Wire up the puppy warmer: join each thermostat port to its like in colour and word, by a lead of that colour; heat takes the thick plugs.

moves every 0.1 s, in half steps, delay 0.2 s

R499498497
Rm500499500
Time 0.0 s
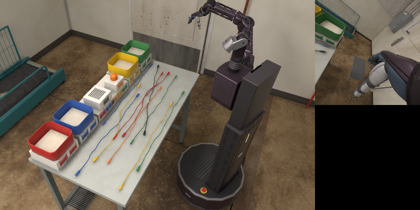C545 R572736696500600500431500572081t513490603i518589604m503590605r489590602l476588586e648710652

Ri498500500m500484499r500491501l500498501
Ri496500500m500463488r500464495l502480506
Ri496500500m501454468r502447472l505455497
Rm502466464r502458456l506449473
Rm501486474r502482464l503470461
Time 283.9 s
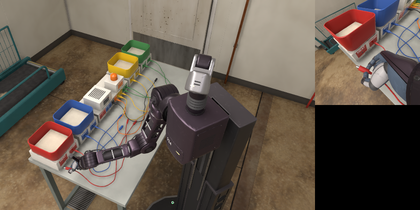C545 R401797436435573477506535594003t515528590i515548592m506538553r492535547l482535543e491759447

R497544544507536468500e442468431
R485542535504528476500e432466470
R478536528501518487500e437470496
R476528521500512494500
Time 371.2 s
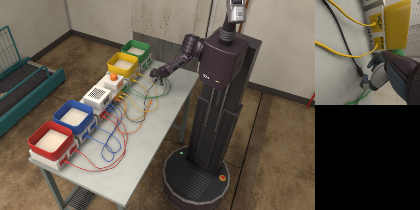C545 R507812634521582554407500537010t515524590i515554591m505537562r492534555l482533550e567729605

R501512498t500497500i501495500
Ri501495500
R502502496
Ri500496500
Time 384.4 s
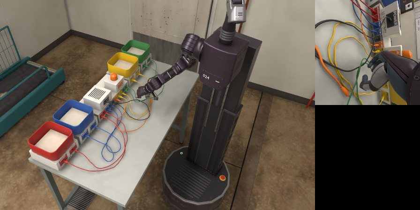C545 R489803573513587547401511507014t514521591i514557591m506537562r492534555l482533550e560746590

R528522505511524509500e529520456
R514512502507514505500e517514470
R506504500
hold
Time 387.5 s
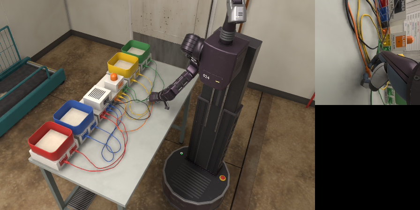C545 R504816579504584554400500508004t514528590i515552591m505536563r492534556l482533550e570743590

hold
Rt500502500i500496500
Rt500499500i500499500
Rt501505497i501494497m500500498r500500498l500500499
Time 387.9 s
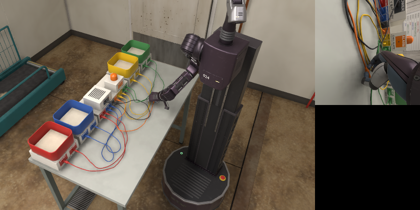C545 R504816579504584554400500508002t514529590i515550591m505536563r492534556l482533550e570743590

Rt502509495i502490495m500500497l500500498
Rt502511494i502489494r500500497l501500498
Ri502489495m500500497l501500498
R502504494t502515491i503485491r500500498l501500498
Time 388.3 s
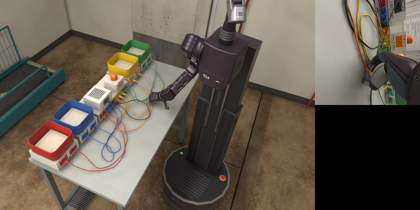C545 R504816579504584554400500508000t514530590i515549591m505536560r492534554l482533548e570743590

R501502492t503518489i504482489m500500497r500500498l500500498
R500498485t503519488i504482488r500500498l500500498
R499488476i504481488m500500497r500500498l500500498
R495472474501498498500t503520487i504481487r500500498
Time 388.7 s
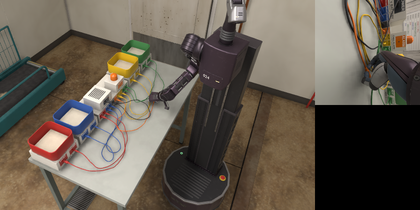C545 R504816579504584554400500508000t514530590i515549591m505536557r492534551l482533546e570743590

R490454476501494498500t502516490i503484490m500500498r500500498l500501498
R482438491501486498500t502512493i502489493m500500498r500501498
R471424507499476497500t501510495i501491495m500501498
R458416524500464496500l500501499
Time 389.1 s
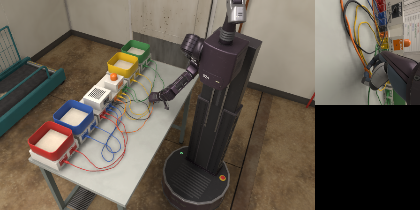C545 R502810574504584554400501506000t514530591i516548592m505536554r492534549l482534544e569742591

R449412535500452494500m500501499r500501499e466418588
R442418536499446493500e463408584
R441432532499444491500t502512493i503489493e462410571
R443452524501444492500t502514492i503487492r499501499e464428550
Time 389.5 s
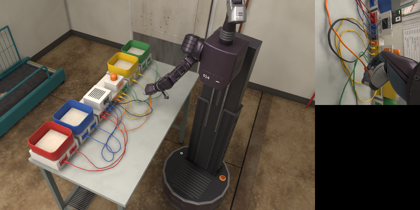C545 R493794580493584553402504479001t514529591i515548592m505538552r492535547l482535543e563727607

R441472517504444491500t502516490i503485490e474460526
R442488510504446491500t503518489i504484489e473482513
R442496504505446489500t503520487i504482487e459488511
R441502495506446490500t503521486i504481486e441484512
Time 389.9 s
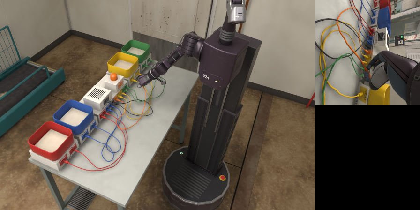C545 R481785585479585549417511445001t514530591i516548592m505538552r491536547l482535542e557718614

R441504484509448489500e424484510
R445510482508454490500e417480507
R450516486508462490500t503519488i504483488e416478504
R455522494507474494500t503514491i503487491e427486498
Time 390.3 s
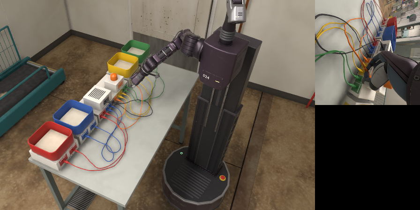C545 R469786583469585543443519420001t514530591i516548592m505538552r491536547l482535542e544714616

R461524501503484497500t502510494i502490494r500501499e449500492
R469522507503492499500r500501500e470510490
R481516505e484512491
R490510502500498500500e493510495
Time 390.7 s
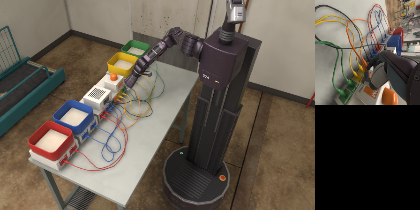C545 R460790583465584540458524413001t515530591i516548592m505538552r491536546l482535542e533714615

R496504498500498500500
R501500498
hold
hold
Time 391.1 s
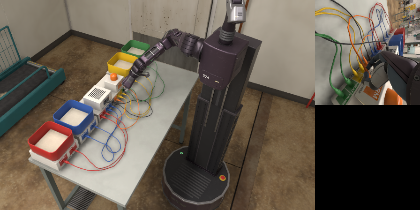C545 R458792584464584540459524412001t515530591i516548592m505538552r491537547l482535542e532715614

hold
R497496501
R496494505e503502499
R496494505e507506499
R498496504e510510498
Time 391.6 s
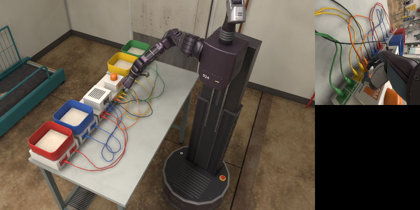C545 R458791585464584540459524412001t515530591i516548592m505538552r491537547l482535542e532715614

R495496502e503508497
R493498501
R491500501e498510495
R491500501502500501500e500512496
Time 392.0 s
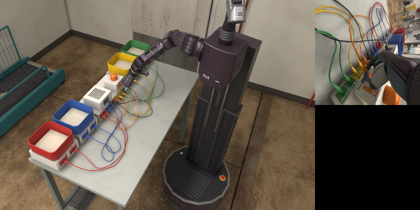C545 R457791586464584540459524412001t515530591i516548592m505538552r491537547l482535542e533717614

R491498501e500512496
R491498501e498508495
R493498501e497504497
Rt500511494
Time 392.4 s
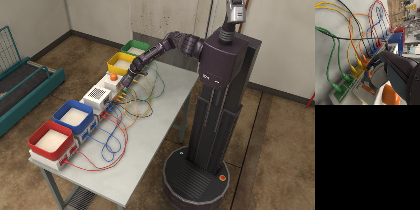C545 R455791586464584540459525412001t515530591i516548592m505538552r491537547l482535542e533719613

Rt500513493i502488492
Rt501515492i502486491
Rt501517490i503484489
Rt502520487i504481486
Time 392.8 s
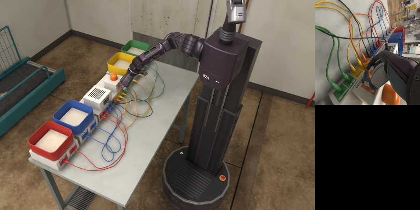C545 R455791586464584541459525412001t515530591i516548592m505538552r491537547l482535542e533719613

Rt502522485i504480484e503508497
hold
R493498501e502512494
R490498504e499510493
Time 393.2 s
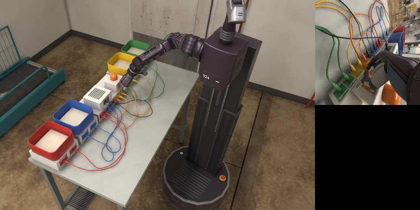C545 R455791587464584541459525412001t515530591i516548592m505538552r491537547l482535542e534720612

R487500505e499512493
R488498504e498508495
hold
hold
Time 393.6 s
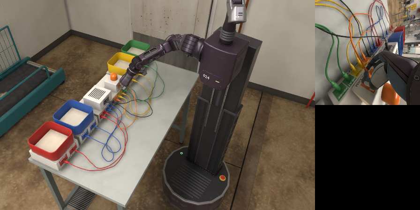C545 R454791587464584540459525412000t515530591i516548592m505538552r491537547l482535542e535722611

R492500503
hold
Rt502517490i503484489
R496498498t501506497i501494497
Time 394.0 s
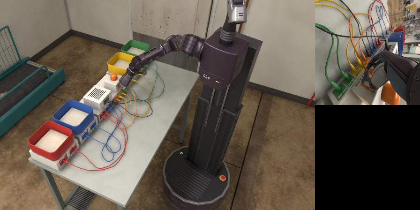C545 R454791587464584540459525412000t515530591i516548592m505538552r491537547l482535542e535723611

R502498496t500499500i500501500e510512496
Rt499496500i500503500
R504500495498502499500t499494500i499505499
R505500493496502494500e497502497
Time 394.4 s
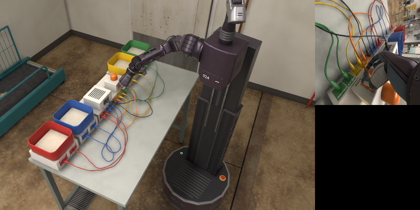C545 R454791587464584540459525412003t515529590i516550592m505538552r491537547l482535542e536724610

R508502492495504487500t500498500i500502500m500500501r500500501l500500501e493504495
R508502490492504482500i500501500m500499505r500498503l501498502e490506494
R508502490492504482500m500499507r500497504l500499503e489506495
R506500492494504489500i499500500m500499506r500499503l500498503
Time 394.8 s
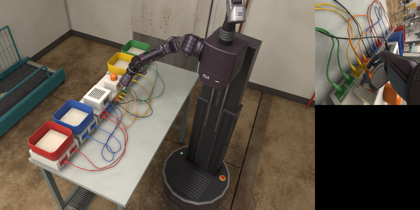C545 R455792587471588538459525412008t515525590i516553591m505537554r491536548l482534543e535725610

Rm500500505r500500502l500499504
Rr500500502
Rl501500503
Rt500501500m500500501r500500502
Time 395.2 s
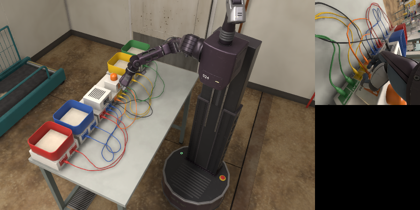C545 R456792586476590536459524412008t515525590i515554591m505536561r491534552l482532548e534726609

Rt500505500i501495500r500500503
R500500496502498501500l500500501
Ri501495500
R500498496i500495500
Rt500502500i500495500
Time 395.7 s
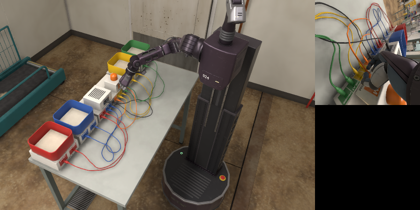C545 R456792586475590536459525412002t515529590i516549592m505536562r492534555l482532550e534726609

Rt500497500i500495500
R498500499t500501499i500498499
R496498500t501507496i502494496m500500498r500500498l500501498
R490498504t501513493i502491493m500500497l501500498
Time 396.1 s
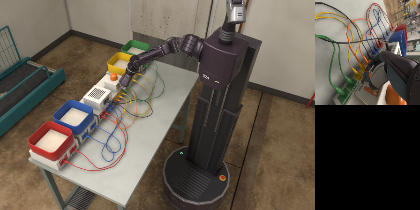C545 R456792586475590536459525412000t515528591i516545592m505536562r492534555l482532550e534726609

R484498507t501513493i502490493r500500498l501500498
R478498511t500514493i501488492m500500497r500500498l501500498
R471498514r500500498
R471498514t501513494m500500497r500500498l500500498
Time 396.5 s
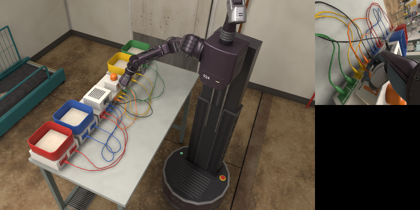C545 R455792586476590536459525412000t516530589i516545591m505536559r492534553l483533548e532725609

Rr500500498l500500498
R479498509
R486500503m500500498r500500498l500501498
R491500501
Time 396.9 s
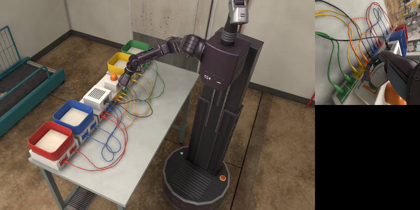C545 R454791587476590537460525412000t516531590i517545591m505536556r492534550l483533545e531725609

hold
Rm500501498r500501498l500501499
hold
hold
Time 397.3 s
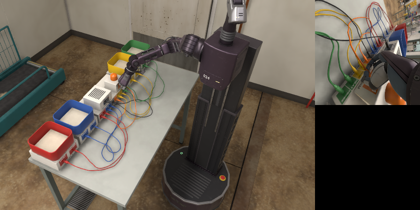C545 R454792587476590537459525412000t516531590i517545591m505537553r492535547l482535543e532725609

R496498500t500510495i501490494m500500501r499500500
R499496497t499501500i500501498m500499504r500499503l500500502
R504490495t498489501i499514500m500500505r500501505l501499506
R510480491t497484501i498518500m500500505r500499506e516506498
R528464484t498485501i497516501m500500505l500499503e535510499
R548450472t499492500i498507500m500500505r500500502l500500502e554518496
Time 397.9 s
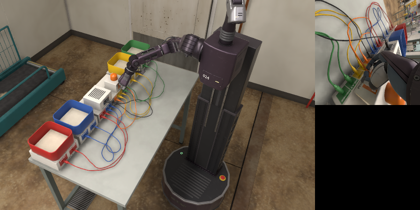C545 R455790586475590537459525412012t514522591i516557591m505537558r492535552l483534548e534725609

R574442463t500498500m500500503r500500502e576526490
R592442456l500500501e587530482
R599446454e586516486
R594452455501498498500e577500493
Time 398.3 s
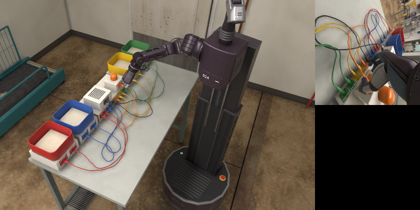C545 R465781581475590536459524412023t513515591i514564591m505537562r492534555l482533550e548730608

R574464463
R547476474
R523488486
R508496492
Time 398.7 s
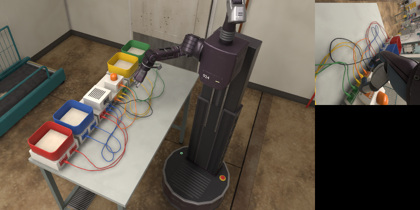C545 R483772574475590537460525412023t514515591i514564591m505537562r492534556l482533550e560729607

hold
hold
hold
hold
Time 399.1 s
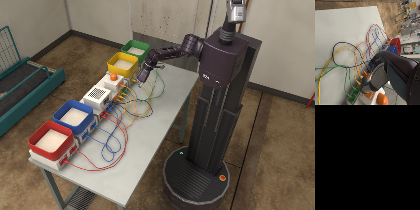C545 R483771573475590536460525412023t514515591i514564591m505537562r492534556l482533550e561729607

hold
hold
hold
hold
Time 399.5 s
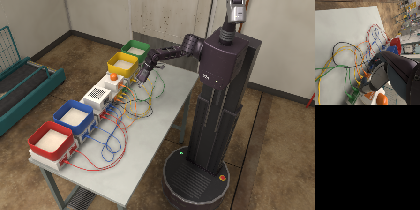C545 R484771573475590536460525412023t514515591i514564591m505537562r492534556l482533550e561729607

hold
hold
hold
hold
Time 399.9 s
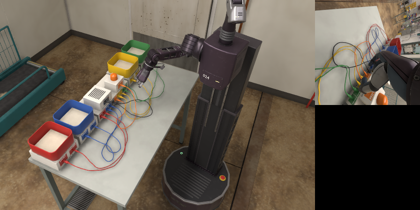C545 R484771573475590536460525412023t514515591i514564591m505537562r492534556l482533550e561729607

done
